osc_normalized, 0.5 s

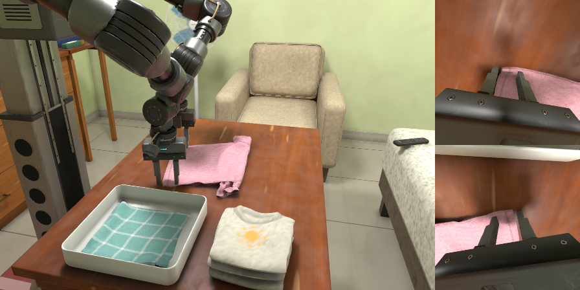R 370 -146 14, 1 0 -100, -97 -25 -1, 38. L 331 77 14, 0 0 -100, 99 17 0, 37. Camera 677 -901 510, -19 88 -44, 98 21 0

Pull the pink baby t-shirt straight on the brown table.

[0.016, 0.005, 0.004, 0.003, -0.008, 0.000, 0.57, 0.015, 0.003, 0.003, 0.005, -0.001, -0.007, 0.52]
